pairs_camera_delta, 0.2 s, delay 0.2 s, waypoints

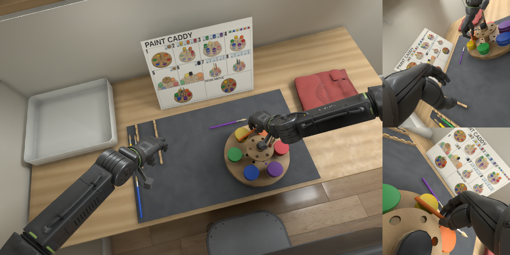R 237 5 857, 10 39 92, -52 -76 38, 5, tips 12 30 105, 20 47 106, 5 48 105, -8 34 51, -18 33 46. L -102 88 720, 10 40 91, -49 82 -30, 38, tips 12 -14 104, 20 -64 106, 5 -65 105, -8 -34 55, -18 -33 50. Base. Camera 894, -9 -39 -91

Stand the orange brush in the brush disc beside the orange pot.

R: position x=-6 y=-13 z=-38 rotation rx=+9.9 ry=-4.6 rz=-12.5 grip=-5 thumb thumb_x=+1 thumb_y=+8 thumb_z=-2 index index_x=-1 index_y=-5 index_z=-2 middle middle_x=+0 middle_y=-3 middle_z=-2 ring ring_x=+0 ring_y=+1 ring_z=-1 little little_x=+1 little_y=+0 little_z=+0 | L: position x=+10 y=-6 z=-4 grip=+1 thumb thumb_x=+0 thumb_y=+0 thumb_z=+0 index index_x=+0 index_y=+0 index_z=+0 middle middle_x=+0 middle_y=-1 middle_z=+0 ring ring_x=+0 ring_y=+0 ring_z=+0 little little_x=+0 little_y=+0 little_z=-1 | base forward=+0 left=+0 turn_left=+0.0
